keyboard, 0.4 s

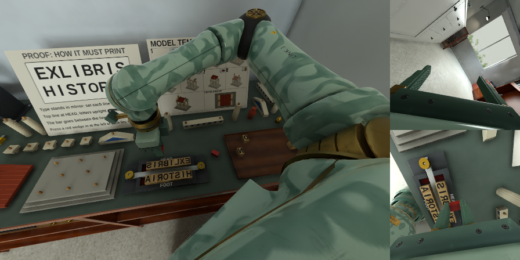R -111 353 212, 2 100 0, -14 0 99, 24. L -198 711 -539, 28 8 -96, -66 -71 -25, 110. Base. Head -38 51. Camera 1232, 0 78 63, 100 0 0

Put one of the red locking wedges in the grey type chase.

R> a49 f15 s30 e1 x24
